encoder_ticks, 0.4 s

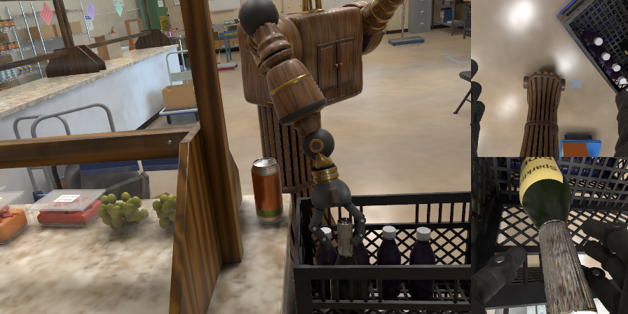R joints -59 140 94 -80 11 163, 577 -487 866, 32 -8 -94, 53 84 11, 56, tips 0 -32 143, 23 39 146, 0 41 147, -23 25 144. L joints 114 -20 3 9 -115 112, 667 -4 1311, 0 0 -100, 0 -100 0, 126, tips 0 76 145, 23 -74 147, 0 -74 147, -23 -74 147. Torso joints 753. Camera 1138 -1112 1415, -79 51 -35, 58 81 -13
1373,3645,3122,1134,2175,3902,56,0,-32,143,23,39,146,0,41,147,-23,25,144,3342,1820,2078,2148,741,3325,126,0,76,145,23,-74,147,0,-74,147,-23,-74,147,753

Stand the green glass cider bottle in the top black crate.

1431,3622,3153,1138,2215,3877,66,0,-42,145,23,41,147,0,42,147,-23,42,146,3350,1820,2065,2150,747,3324,126,0,76,145,23,-74,147,0,-74,147,-23,-74,147,753
